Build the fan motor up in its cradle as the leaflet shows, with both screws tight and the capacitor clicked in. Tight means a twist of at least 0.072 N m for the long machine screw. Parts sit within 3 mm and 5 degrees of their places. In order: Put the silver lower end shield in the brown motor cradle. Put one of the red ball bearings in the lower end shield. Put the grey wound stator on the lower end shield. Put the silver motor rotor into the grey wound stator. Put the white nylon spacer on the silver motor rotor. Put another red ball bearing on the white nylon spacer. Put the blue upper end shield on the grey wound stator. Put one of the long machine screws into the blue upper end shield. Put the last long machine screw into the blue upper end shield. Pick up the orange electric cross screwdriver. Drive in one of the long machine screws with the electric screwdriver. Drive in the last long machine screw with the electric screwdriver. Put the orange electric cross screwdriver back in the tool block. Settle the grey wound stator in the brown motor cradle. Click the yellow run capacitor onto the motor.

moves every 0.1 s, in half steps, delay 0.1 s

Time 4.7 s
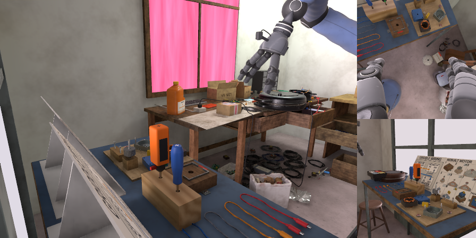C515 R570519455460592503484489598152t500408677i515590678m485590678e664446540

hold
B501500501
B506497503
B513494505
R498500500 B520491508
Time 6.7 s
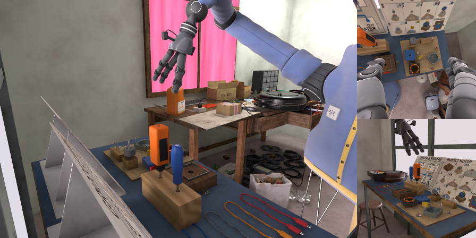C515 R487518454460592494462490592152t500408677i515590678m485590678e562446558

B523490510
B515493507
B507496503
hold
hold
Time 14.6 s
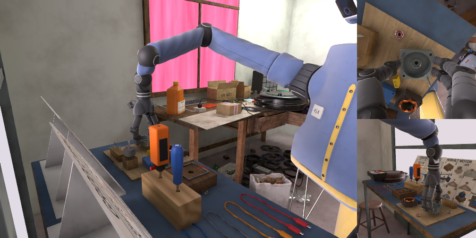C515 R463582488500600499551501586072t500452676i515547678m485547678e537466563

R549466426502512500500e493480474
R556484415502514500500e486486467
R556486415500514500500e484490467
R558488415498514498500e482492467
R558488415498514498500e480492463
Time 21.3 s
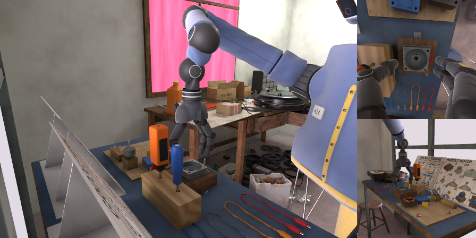C515 R510572417501600500581500558090t500443676i515555678m485555678e520454520

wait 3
R502498498
hold
hold
R497488514500496504500t500509500i500491500m500491500
R491478532499492512500t500513495i500487495m500487495
R483474559497484522500t500512493i500488493m500488493e535482570
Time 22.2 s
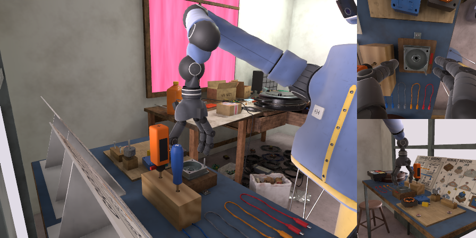C515 R509570418500600500581500559087t500445676i515554678m485554678e522453521

R476480583497478528500t500511488i500487484m500487484e546488596
R471482599499474530500t500512486i500488486m500488486e551500612
R469486601501474528500t500510490i500489491m500489491e553512615
R467488601503474522500i500490497m500490497e555520613
R467492601505474518500t500503498i500494499m500494499e557528611
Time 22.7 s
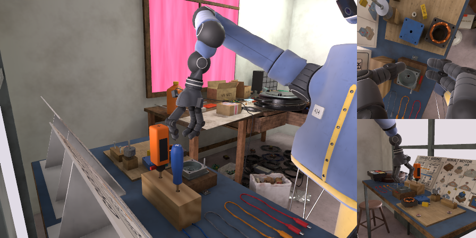C515 R502565441476597495564519574043t500466660i515532661m485532661e534451547

R465494600508474510500t500503500i500496500m500496500e555536605
R465498602510474502500t500505500e552540595
R463500602512474493500t500501499i500497499m500497499e544538578
R463504600513474483500t500503500i500499500m500499500e533534558
R461510596513474475500t500502499i500498499m500498499e522522535
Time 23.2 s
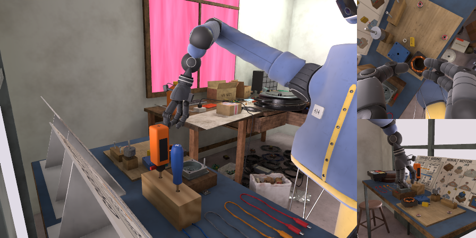C515 R492565469473596494542517589031t500472658i515525660m485525660e549460573

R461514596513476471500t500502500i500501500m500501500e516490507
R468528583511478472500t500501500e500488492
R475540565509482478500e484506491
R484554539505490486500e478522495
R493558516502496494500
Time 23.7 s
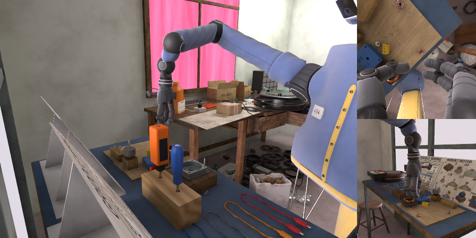C515 R484571492496600499525502597029t500473658i515525660m485525660e552462576

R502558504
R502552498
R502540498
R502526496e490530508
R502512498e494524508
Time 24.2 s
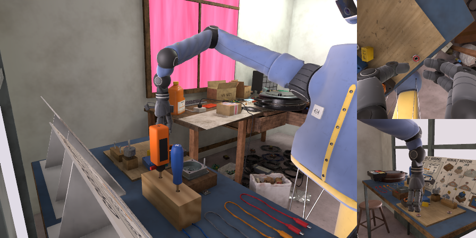C515 R483588496501600500521500598029t500473658i515525660m485525660e547468576

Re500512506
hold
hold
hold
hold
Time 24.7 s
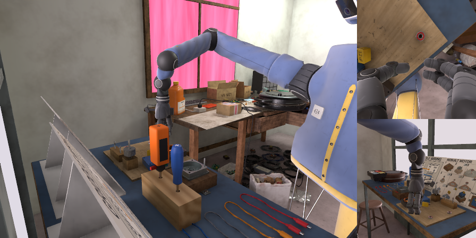C515 R483589496500600500522500598029t500473658i515525660m485525660e546471577

R494488500
R484482503
R478486505
R478498505
R486506503
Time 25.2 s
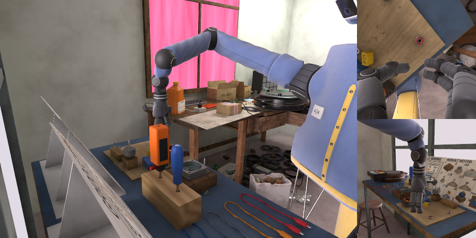C515 R479587497500600500522500598029t500473658i515525660m485525660e546470576

R496510500502500502500
hold
hold
hold
hold
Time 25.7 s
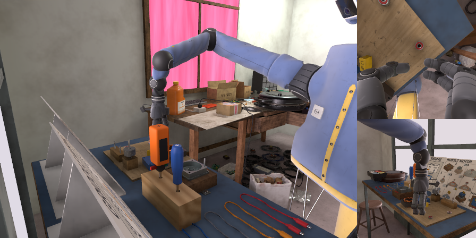C515 R477589498500600501522499598029t500473658i515525660m485525660e545471575

hold
R486490503
R472482509
R463484510498500500500
R461494512
R476506507
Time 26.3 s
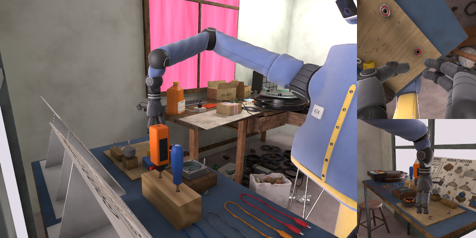C515 R472587499500600500522500598029t500473658i515525660m485525660e544471575

R492512502
R500508498
hold
hold
hold
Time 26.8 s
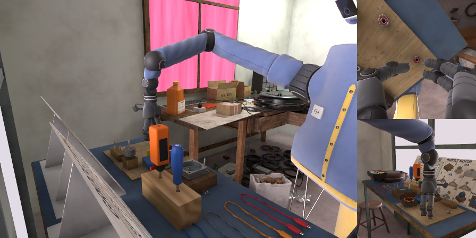C515 R468589501500600499522500598029t500473658i515525660m485525660e542472574

hold
R502512498e494504496
R504528498502500500500
R502530498
R502524498
R502510498
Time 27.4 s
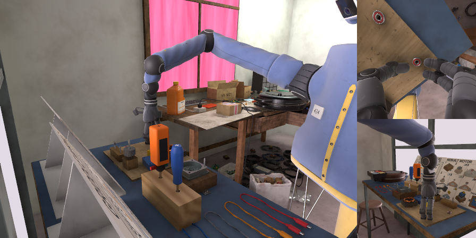C515 R468595501500600500522500598029t500473658i515525660m485525660e541474573

hold
R502498498500500500500t500500501
Rm500500501
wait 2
Rt500504500i500496500m500495500
hold
Rt500504500i500496500m500495500
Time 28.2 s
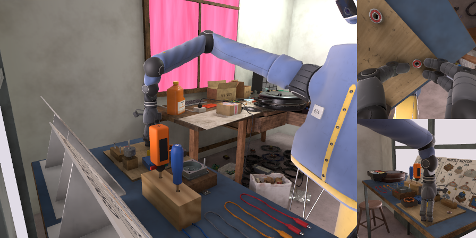C515 R468596500500600500522500598028t500474659i515525660m485525660e541474573

Rt500503500i500496500m500495500
Rt500503500i500496500m500495500
Rt500503500i500496500m500495500
Rt500504500i500496500m500495500
Rt500504500i500496500m500495500
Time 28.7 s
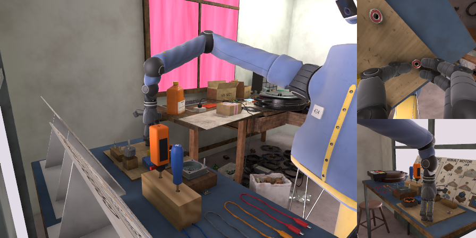C515 R468596500500600500522500598016t500479658i515518660m485517660e541474573

Rt500499500i500501500m500495500
Rm500495500
Rm500495500
Rt500501500m500501500
Rt500503499i500498499m500500499
Rt500504499m500500499
